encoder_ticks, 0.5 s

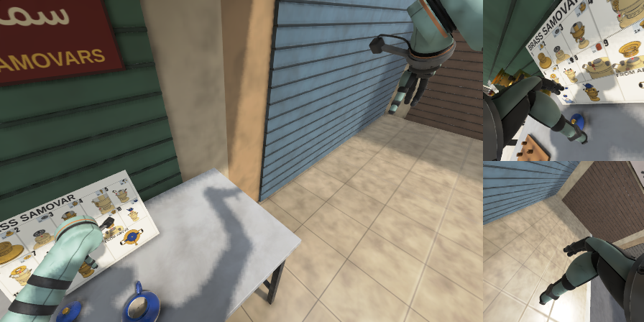R joints 124 80 -104 82 -137 114 -138, 520 -439 577, 0 0 -100, 50 -87 1, 81, tips 13 -10 103, 18 89 104, 3 90 105. L joints 15 33 -6 103 47 -139 136, 428 429 172, 1 5 -100, -19 -98 -5, 81, tips 12 11 103, 20 -89 104, 6 -89 105. Torso joints 319. Base. Camera 110 -9 744, 80 -9 -60, -10 -99 1
3461,2961,863,2986,494,3348,477,81,13,-10,103,18,89,104,3,90,105,2224,2419,1978,3218,2583,464,3593,81,12,11,103,20,-89,104,6,-89,105,319,0,0,2048

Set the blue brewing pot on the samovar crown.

3463,2962,863,2988,494,3350,476,81,13,-10,103,18,89,104,3,90,105,2289,2356,1882,3133,2545,507,3622,81,12,11,104,20,-89,104,5,-90,106,318,0,0,2048
